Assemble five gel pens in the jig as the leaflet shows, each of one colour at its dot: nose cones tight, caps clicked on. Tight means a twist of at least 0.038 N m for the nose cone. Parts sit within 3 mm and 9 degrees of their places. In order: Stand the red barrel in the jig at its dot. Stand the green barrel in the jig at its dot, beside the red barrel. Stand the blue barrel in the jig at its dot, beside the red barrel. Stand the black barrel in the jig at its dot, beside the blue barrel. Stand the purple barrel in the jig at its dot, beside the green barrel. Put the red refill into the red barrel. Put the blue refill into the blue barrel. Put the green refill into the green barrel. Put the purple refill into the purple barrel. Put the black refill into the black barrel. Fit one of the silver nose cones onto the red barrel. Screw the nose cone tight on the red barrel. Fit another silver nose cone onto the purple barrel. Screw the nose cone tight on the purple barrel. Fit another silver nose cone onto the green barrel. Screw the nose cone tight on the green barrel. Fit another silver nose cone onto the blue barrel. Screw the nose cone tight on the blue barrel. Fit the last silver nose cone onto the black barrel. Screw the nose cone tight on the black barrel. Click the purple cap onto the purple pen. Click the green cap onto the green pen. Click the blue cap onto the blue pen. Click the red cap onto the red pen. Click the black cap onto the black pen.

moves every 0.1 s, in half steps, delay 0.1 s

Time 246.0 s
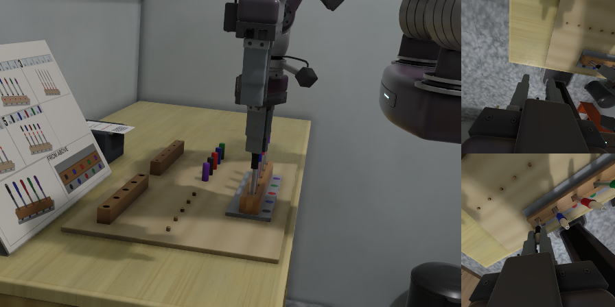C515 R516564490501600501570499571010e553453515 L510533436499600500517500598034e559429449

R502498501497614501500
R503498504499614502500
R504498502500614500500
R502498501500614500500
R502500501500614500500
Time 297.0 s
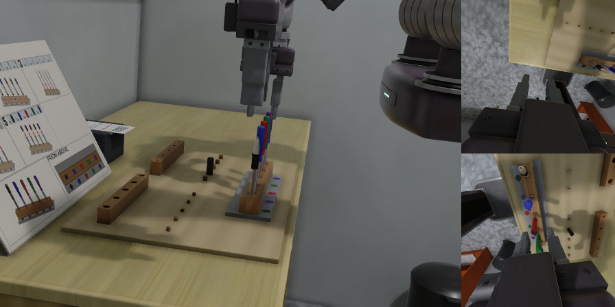C515 R517551519500600500401500516034e558440534 L510533436499600500517500598034e559429449

R438510576501498498500
R433524583
R438534576502496501500
R446542567
R461552550501498503500
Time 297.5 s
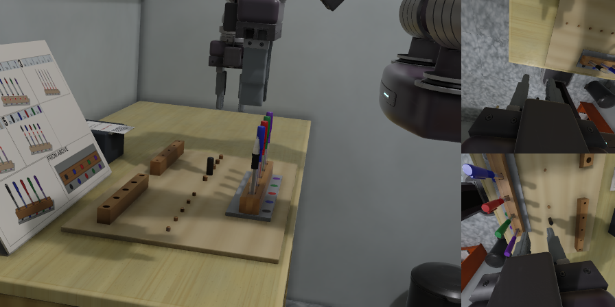C515 R502556538501600500401501513034e546449544 L509533436499600500517501598034e559429449

R474562534
R488570519501498503500
R496572507
R500554500
R503534499
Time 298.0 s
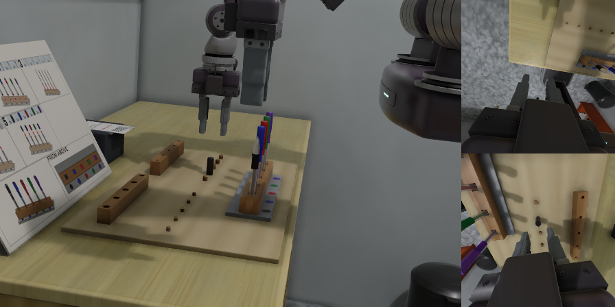C515 R496573544501600500401501512034e538461546 L510533436499600500517501598034e559429449

R502516501
hold
hold
hold
R503512499500502500500
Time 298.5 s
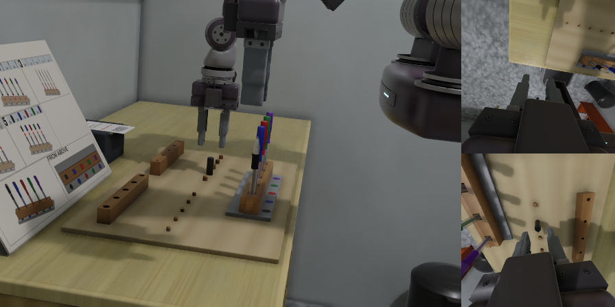C515 R496576544500600500401500512034e537462546 L510533436499600500517501598034e559429449

R503526499500504500500
R502536501500506500500
R502540501500508500500
R502536501
R502528501
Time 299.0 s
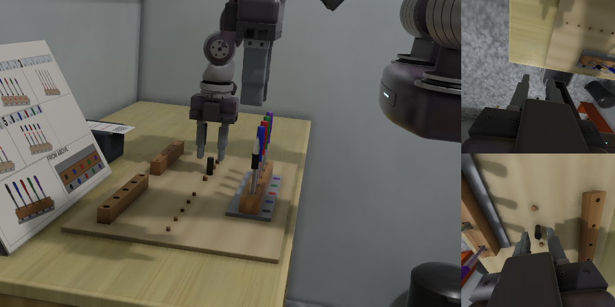C515 R496586544501600500401501517034e534469545 L509533436499600500517501598034e559429449

R502518501
R502510501
R502504501
hold
hold
